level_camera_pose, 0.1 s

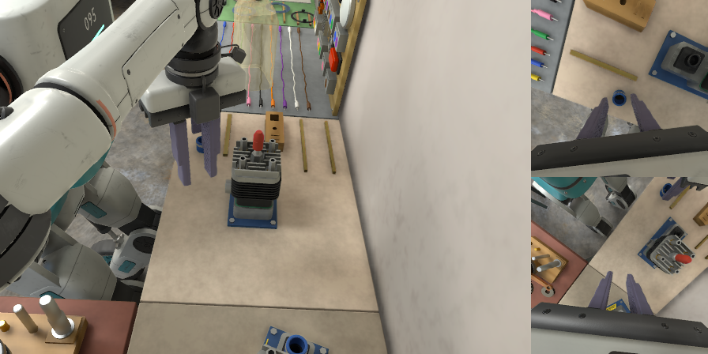R -68 425 432, 0 100 0, 86 0 51, 31. L -100 600 729, 0 100 0, 51 0 -86, 50. Base. Camera 644, 6 70 71, 100 -8 0
R483606358500600500586500551031 L475650432500600500551500414050 B500500500

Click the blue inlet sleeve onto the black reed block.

L475654432
